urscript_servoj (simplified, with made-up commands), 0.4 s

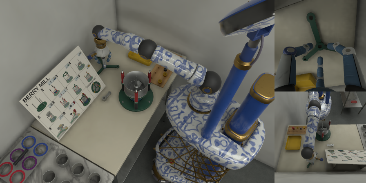R joints -21 69 -27 41 26 74 37, 690 128 39, 0 0 -100, 82 -57 0, 46, tips 0 -31 146, 27 15 147, -27 16 147. Torso joints 557. Base. Camera -158 788 1222, 38 -44 -82, -75 -66 1
servoj([-0.3579, 1.2035, -0.4743, 0.7166, 0.4581, 1.2916, 0.6476])
rq_move(172)
set_thumb([0.000, -0.031, 0.146])
set_index([0.027, 0.015, 0.147])
set_middle([-0.027, 0.016, 0.147])
set_torso([0.557])
set_base([0.000, 0.000, 0.0000])

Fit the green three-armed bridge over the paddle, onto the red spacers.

servoj([-0.3577, 1.2351, -0.4648, 0.7296, 0.4615, 1.2463, 0.6443])
rq_move(171)
set_middle([-0.028, 0.015, 0.147])
